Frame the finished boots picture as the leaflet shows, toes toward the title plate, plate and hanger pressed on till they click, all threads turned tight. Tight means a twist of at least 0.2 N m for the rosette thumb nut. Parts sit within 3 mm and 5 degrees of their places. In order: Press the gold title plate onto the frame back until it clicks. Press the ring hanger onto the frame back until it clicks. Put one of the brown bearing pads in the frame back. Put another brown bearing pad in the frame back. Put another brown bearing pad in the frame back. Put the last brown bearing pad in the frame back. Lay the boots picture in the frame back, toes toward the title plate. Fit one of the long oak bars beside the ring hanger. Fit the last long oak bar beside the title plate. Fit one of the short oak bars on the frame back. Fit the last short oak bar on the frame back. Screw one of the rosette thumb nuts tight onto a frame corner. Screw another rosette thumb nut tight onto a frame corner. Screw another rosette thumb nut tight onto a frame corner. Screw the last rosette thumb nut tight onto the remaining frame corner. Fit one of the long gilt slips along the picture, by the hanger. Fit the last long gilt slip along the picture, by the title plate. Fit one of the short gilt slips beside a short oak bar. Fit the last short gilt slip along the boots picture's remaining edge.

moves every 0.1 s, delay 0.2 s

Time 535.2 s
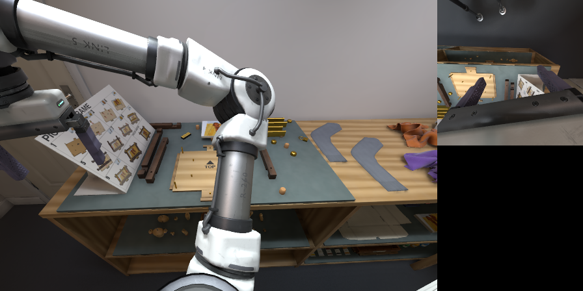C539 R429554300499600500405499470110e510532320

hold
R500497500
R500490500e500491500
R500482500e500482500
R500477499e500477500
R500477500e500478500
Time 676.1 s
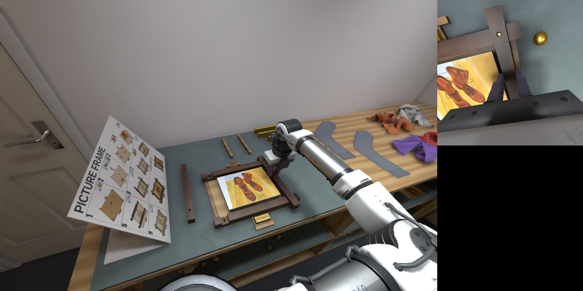C539 R557633365500600507595498530025e580580274

R500500498500501500500
R499500498500500500500
R499500499500498500500
R499500500
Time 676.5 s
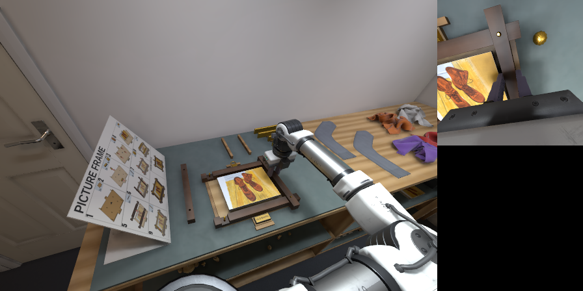C539 R557633365500600507596498529025e580580273

R500500501499500500500
R500501501499501500500
R500502501500501500500
R500502500
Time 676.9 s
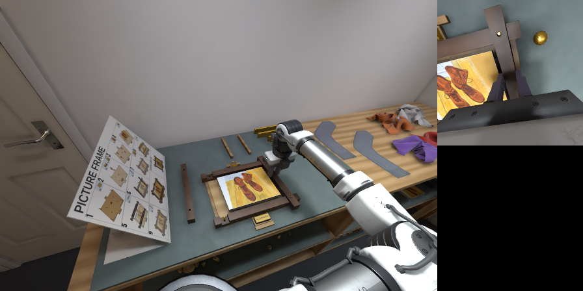C539 R557633365500600507595498530025e580580274

R500501500501500501500
hold
hold
R501500500500500499510
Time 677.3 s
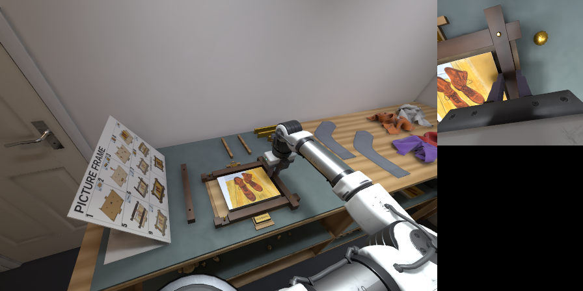C539 R557634365500600507596498529025e580580273

R501500500500500499504
hold
hold
hold
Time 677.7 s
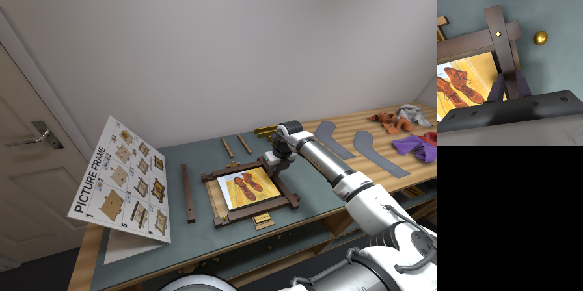C539 R557634365500600508596498529025e580580273

R500500500
hold
hold
R498494500e500501500
R495488499500500500519
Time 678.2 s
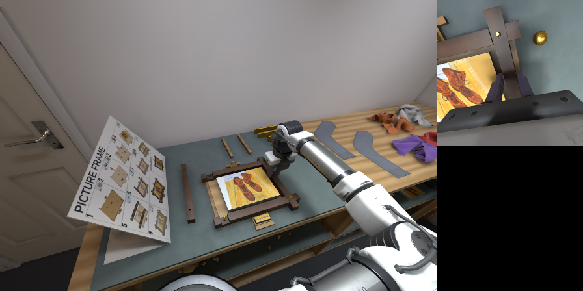C539 R557634365500600508596498529029e580580273

R482488498
R468491496
R455495495499501500500
R449496494498501500500
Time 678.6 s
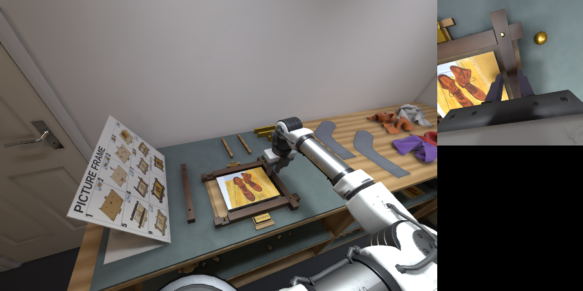C539 R554630365500600508596498529037e580579274

R447498494
R447499494
R447499494499501501500
R447499494498501501500
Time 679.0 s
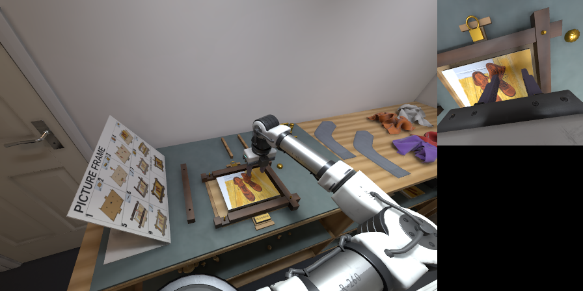C539 R534628363500600506596498528048e577577280

R447499494498501500500e485499528
R447499493e482499530
R447498494499500500500e480499531
R447498494499500500500
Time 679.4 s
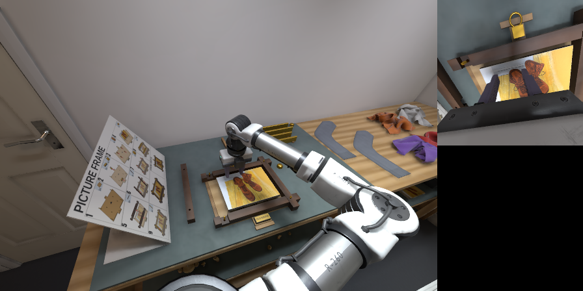C539 R512628360500600504596499527048e572576291

R447500494498501501500
R447499494
R447499494499501500500
R448499493499500500500
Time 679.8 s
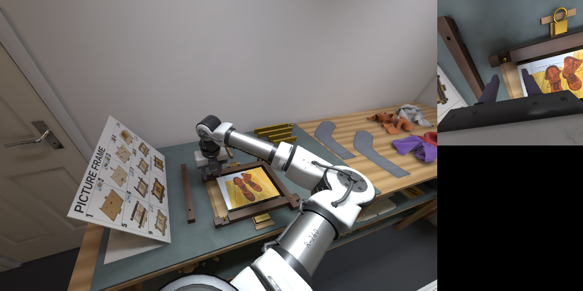C539 R489628357500600502596499526048e563575304

R457499495
R469499497499500501500
R484499498
R495500499
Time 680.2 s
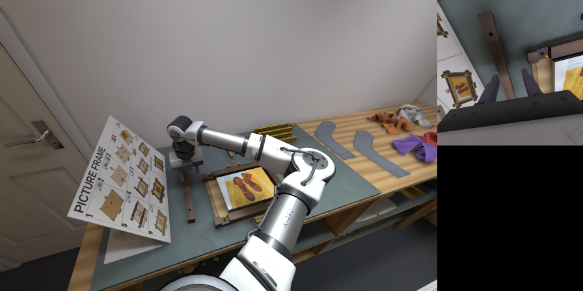C539 R469627355500600501597499526048e550573316

hold
hold
R501506501
R501512501
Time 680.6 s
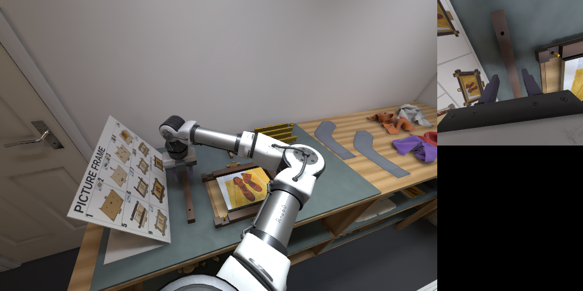C539 R465627354500600500597500526048e547573318

R502518501
R502521501
R501518501
R500513501
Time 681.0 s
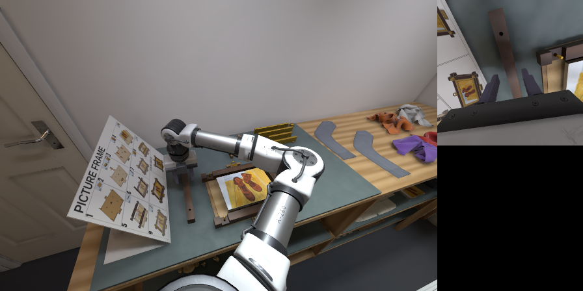C539 R465632355500600500597500526048e548575318

R500506500
hold
R500500500
hold
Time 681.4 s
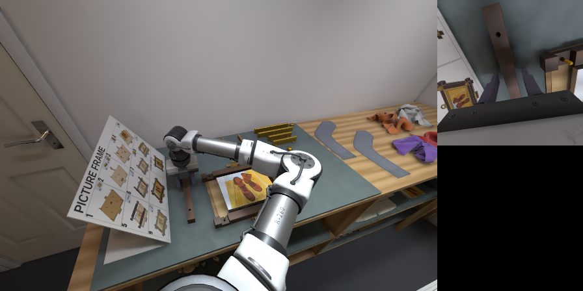C539 R465637355500600500597500526048e548578318

R500500500500500499460
R500500500500500499460
R500500500500500500460
R500500500500500500462
hold
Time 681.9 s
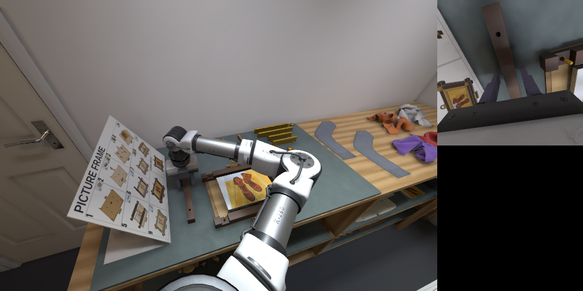C539 R465637355500600500597500526038e548578318

hold
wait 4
R500494500e502501499
R501486499
R506478497
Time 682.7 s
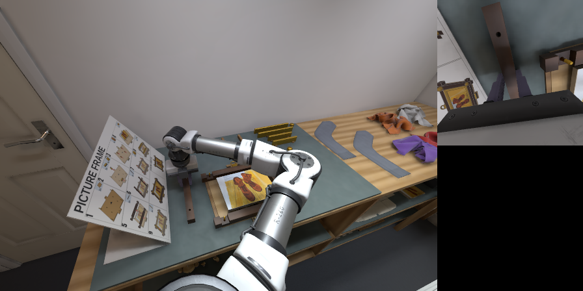C539 R465637355500600500597500526025e548578318

R513474495
R525477491500499500500
R536483486500498501500
R542491483500498501500
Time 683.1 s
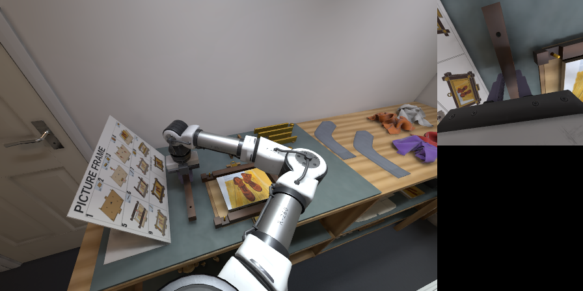C539 R467631354500600500597500526025e550575316

R542496483499498500500
R534499486
R525500489499499500500
R514500494500499500500
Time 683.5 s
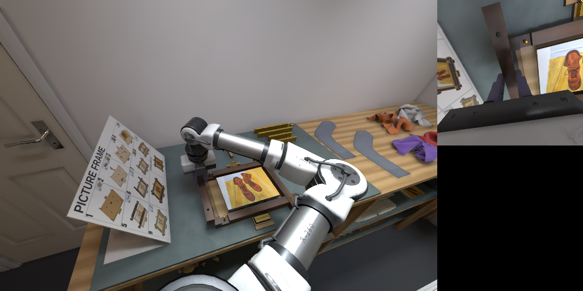C539 R482625348499600501596500528025e563573303

hold
hold
hold
hold
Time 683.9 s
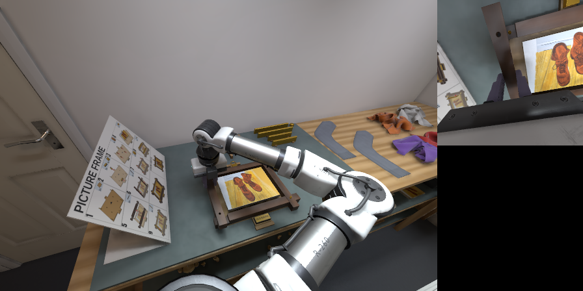C539 R491625345499600500595500530025e568574297

hold
R502501500
R503502501
R504503501
R505502502
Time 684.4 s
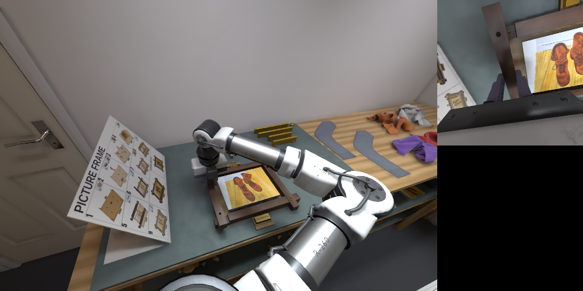C539 R491625345500600500595500530025e568574297

R505502502
R505502501
R504503501
R504503501
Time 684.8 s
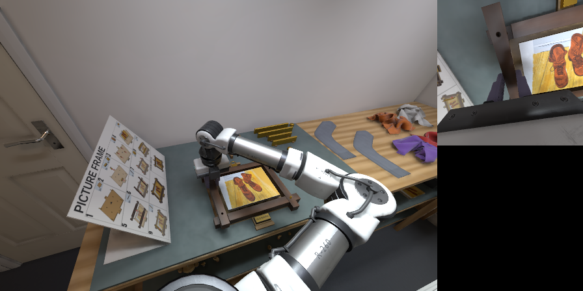C539 R493626345499600500596500530025e569575296

R503503501
R503504501e501505499
R501505501e499505501
R500505500e499504501
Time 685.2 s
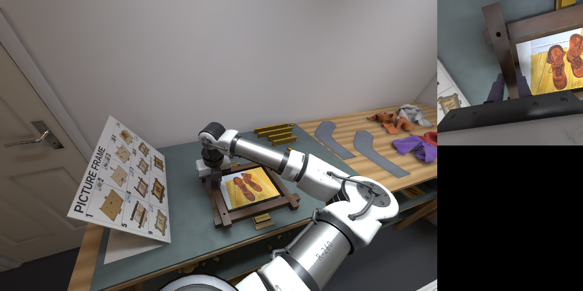C539 R495628346500600500595500530025e569575295

R500505500
R500504500
R500504499499500500500
hold
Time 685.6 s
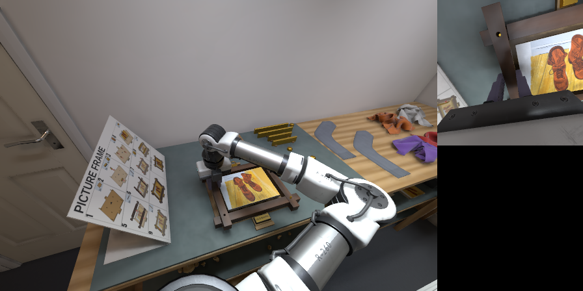C539 R495630346500600500596500530025e570577295

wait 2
R500500500
hold
R500501500
R500501501
R500501501
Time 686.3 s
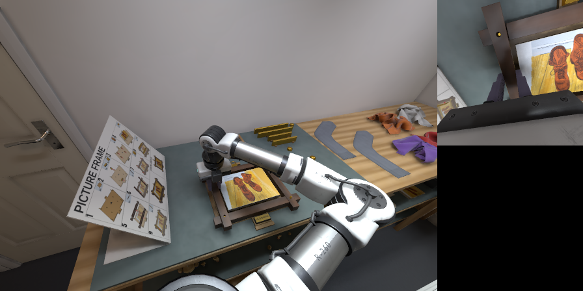C539 R495631346500600500596500530025e569578295

R500501500500499500500
R500501499
R500501498500500500500
R500501499500501500500
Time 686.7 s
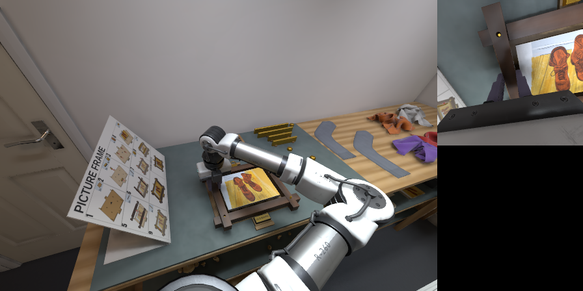C539 R495632346500600500595500530025e569578295

R500501500500502500500
R500501501
R499501501
R499501501500499500500
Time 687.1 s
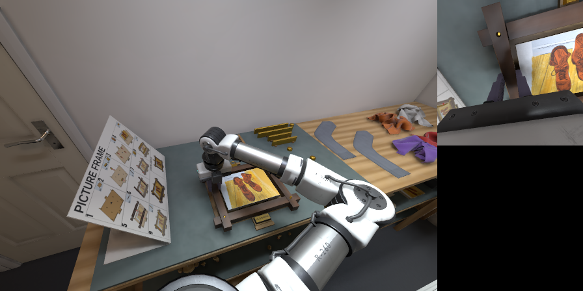C539 R495632346500600500596500529025e570578295

R500501500500498500500
R500501499
R500501498500500500500
R500501499500501500500
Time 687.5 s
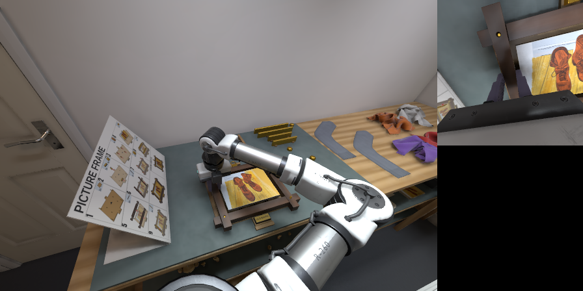C539 R495633346500600500595500530025e569578295

R500501500500502500500
R500501501
R499501502500500500500
R499501501500499500500
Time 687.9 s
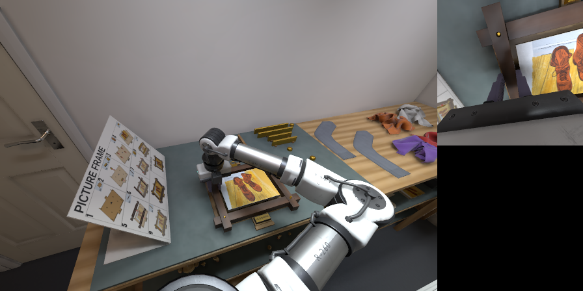C539 R495633346500600500596500529025e570578295

R500501500500498500500
R500502499
R499502499500500501500
R499502499
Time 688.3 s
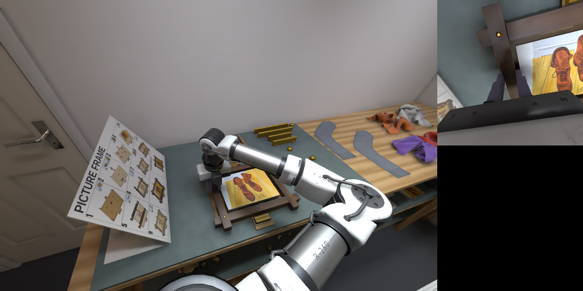C539 R495634346500600500595500530025e569579295

hold
R499500499499500500500
hold
hold
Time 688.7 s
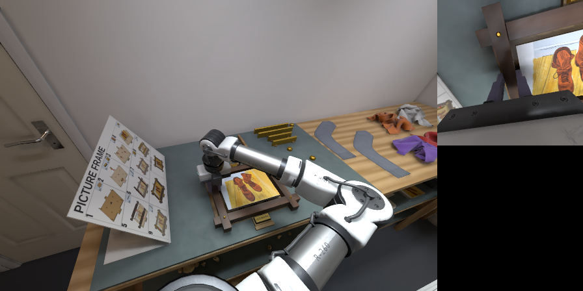C539 R495634346500600500596500530025e570579295

R499500500500500500510
R498500499500500500504
hold
hold
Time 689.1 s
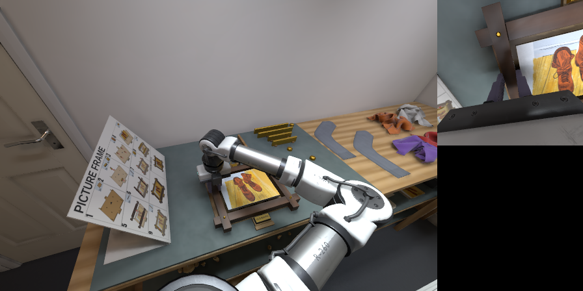C539 R495634346500600500596500530025e569579295

hold
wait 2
R501494501
R504488502500499500517
R516487508500496500500
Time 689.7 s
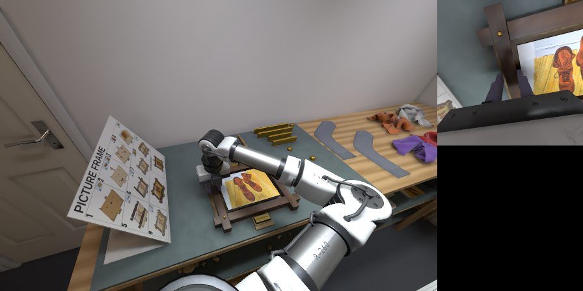C539 R494634346500600500596500530029e569579295

R529492515500491500500
R540495520499485500500
R545497522499481500500
R547498523500480500500e508505486
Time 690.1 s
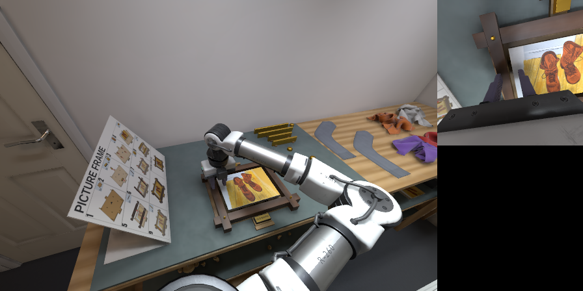C539 R501630349500600500593500536042e571577292

R547499524500480500500
R548500524500481500500
R548500524500481500500
R548499523500481500500
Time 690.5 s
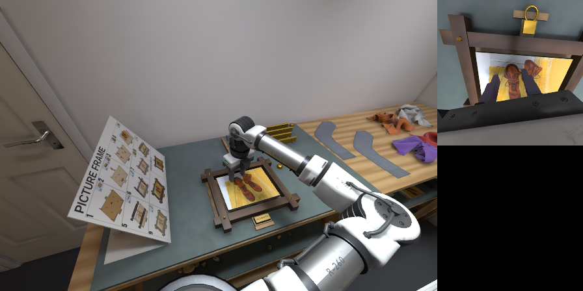C539 R520629359500600500580501560046e574579287

R547499524500481500500
R547499524501482499500
R547499524501481499500
R547499524500480500500
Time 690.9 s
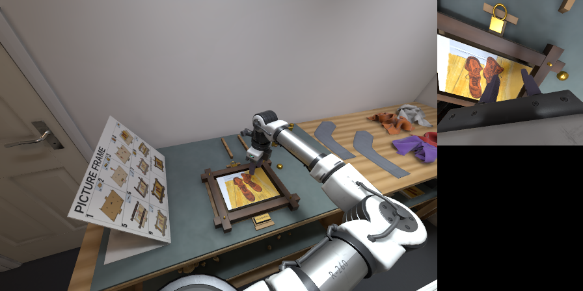C539 R537629367499600499564501577046e575578286

R546500523500480500500
R543502522500482500500
R538504519501485499500
R525507513501490499500
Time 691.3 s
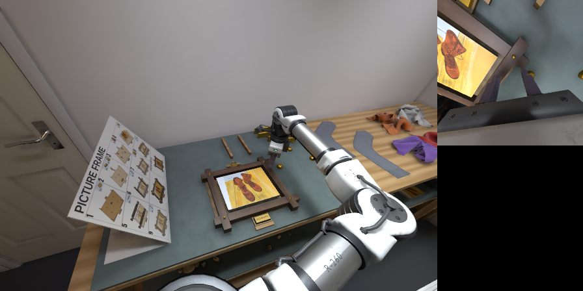C539 R559629378499600499537501593046e573577289

R512509507
R503507503
hold
hold
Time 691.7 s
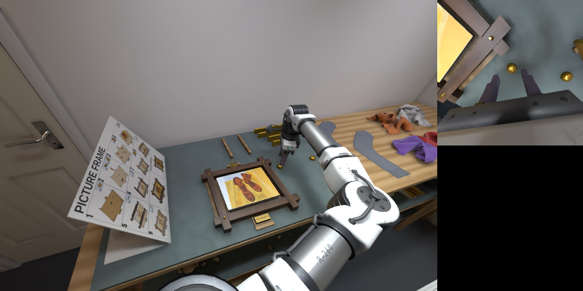C539 R571631384500600500523500597046e570578294

hold
R500506501
R501512501
R501518501
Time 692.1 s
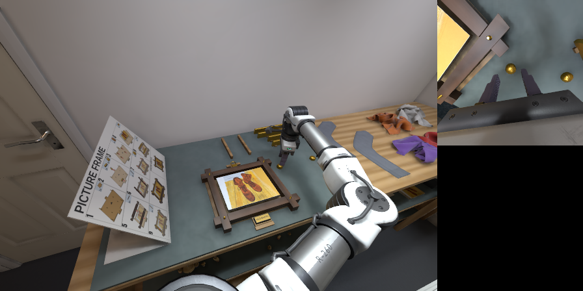C539 R571632384500600500523500597046e570579294

R500520500
R499519500
R500513500
R500506500
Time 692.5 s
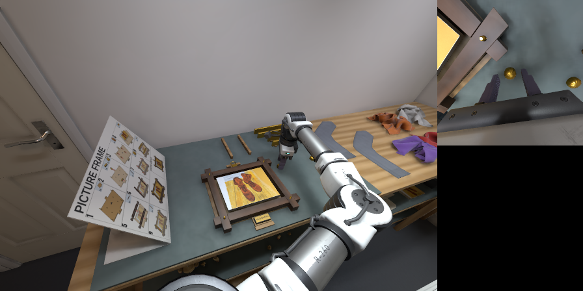C539 R571639384500600500523500597046e570582294

R500502500
hold
hold
R500500500500500501460
R500500500500500501460
